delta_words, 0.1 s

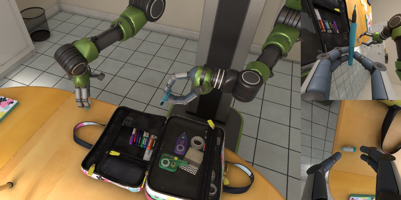R -252 671 650, -2 100 -8, 2 -8 -100, 46, tips 0 -32 146, 12 30 147, -12 31 147. L 61 552 559, -83 55 3, -47 -74 48, 6, tips 0 12 144, 12 -11 146, -12 -11 146. Camera 715, 0 72 69, 100 0 0

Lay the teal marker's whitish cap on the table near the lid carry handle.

R left 5 up 11 tipnear 2 cw 1 open 2t500499500i500501500m500501500 L left 6 up 2 away 2 tipnear 1 cw 1 tipright 1 close 6t500478489i500517492m500517492
